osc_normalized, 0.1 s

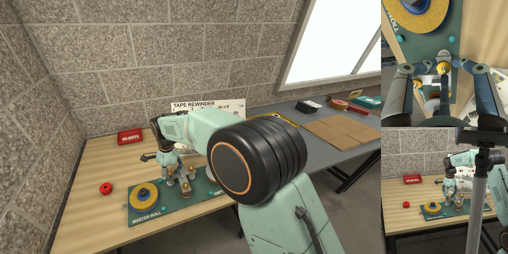R 484 270 75, -1 0 -100, 95 -30 0, 35, tips 0 -26 146, 22 13 146, -22 13 147. Base. Camera 65 205 619, 81 -5 -58, -6 -100 0

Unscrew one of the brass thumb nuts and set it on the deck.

[0.001, 0.003, 0.001, 0.000, 0.000, -0.312, 0.51, 0.000, 0.000, 0.000, 0.000, 0.000, 0.000, 0.000, 0.000, 0.000, 0.000, 0.000, 0.000]
